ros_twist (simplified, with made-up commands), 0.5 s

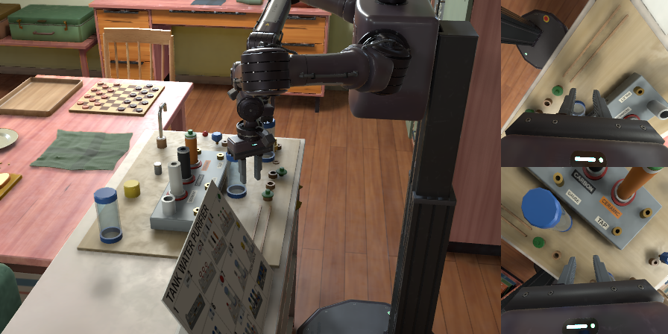R 416 -65 132, 14 13 -98, 71 -71 1, 32. L 386 147 129, 0 0 -100, 81 58 0, 32. Base. Camera 180 1505 922, 13 -86 -49, -99 -15 0

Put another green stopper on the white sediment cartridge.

right_twist: {linear: {x: -0.172, y: -0.029, z: -0.101}, angular: {x: 0.13, y: -0.14, z: -0.01}}
right_gripper: {position: 0.032}
left_twist: {linear: {x: -0.070, y: -0.158, z: -0.097}, angular: {x: 0.01, y: 0.00, z: 0.30}}
left_gripper: {position: 0.032}
cmd_vel: {linear: {x: 0.000, y: 0.000}, angular: {z: 0.000}}
